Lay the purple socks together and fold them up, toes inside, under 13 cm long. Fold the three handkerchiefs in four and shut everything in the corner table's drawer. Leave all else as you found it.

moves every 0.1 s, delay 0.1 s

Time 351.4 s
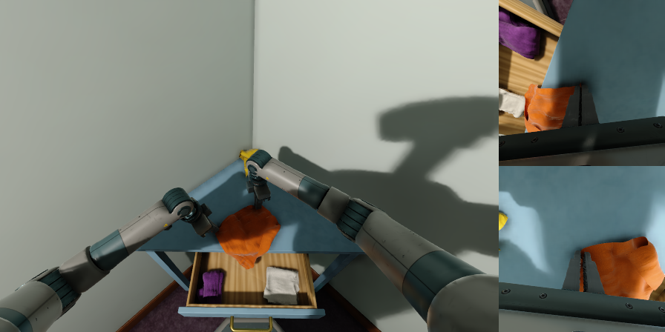C548 R510699373501600498528498404006e572625317 L467697347527595514444504582002e387637280 E500549

R502486497499500505500 L501488500
R502479498500500506500 L501484500501502502500
R502474498500501507500e515499498 L501480499501502503500
R502471497500501508500e515499498 L501478499502503503500
R503470497500501508500e516499497 L502476499502504503500
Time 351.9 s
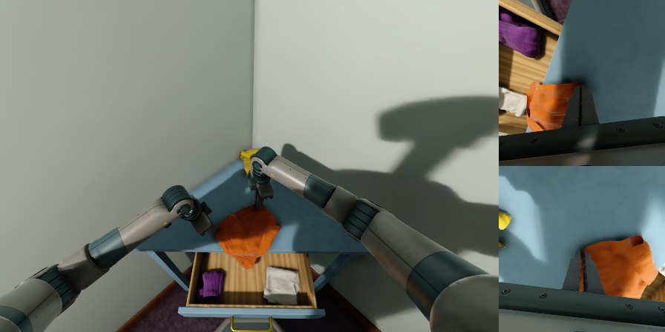C548 R510693372494600498528499404006e577625316 L468692347526595515445502584002e387636282 E500549

R504469495501501507500 L502473500503505502500
R506467493502502506500 L503470501503507502500
R507464490503503506500 L505467501504508502500
R510461487504504507500 L506463501505510503500
R512459485504505507500 L507460502506511503500
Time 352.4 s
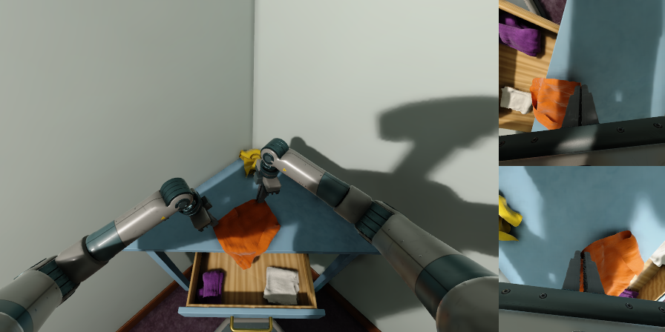C548 R512680370485599500525504403006e586624313 L469681348524595517452496588002e386632287 E500549

R514457483505506507500e529501487 L508457502507513503500
R515456482505507507500 L508456503507514503500
R515455481506507507500 L509455504507515502500
R515455480507507506500 L509454504507516502500
R516455480507507505500 L509454504507516502500
